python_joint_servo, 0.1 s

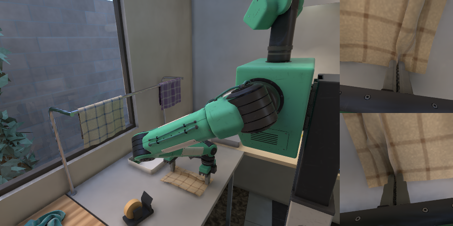R joints 57 13 -93 78 60 -75 -110, 538 4 18, -1 0 -100, -1 100 0, 2. L joints 63 13 -119 110 51 -69 111, 314 -3 19, -1 0 -100, 1 -100 0, 2. Torso joints 794. Base. Camera -40 773 730, 56 -75 -34, -81 -58 -5
right.servo_j([0.996, 0.230, -1.625, 1.367, 1.044, -1.301, -1.924])
right.gripper.move(0.002)
left.servo_j([1.107, 0.229, -2.080, 1.912, 0.896, -1.210, 1.938])
left.gripper.move(0.002)
torso.move(0.794)
base.move(0.000, 0.000, 0.000)

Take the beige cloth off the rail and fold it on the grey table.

right.servo_j([0.994, 0.229, -1.625, 1.364, 1.043, -1.297, -1.926])
right.gripper.move(0.000)
left.servo_j([1.104, 0.227, -2.081, 1.907, 0.895, -1.209, 1.936])
left.gripper.move(0.000)
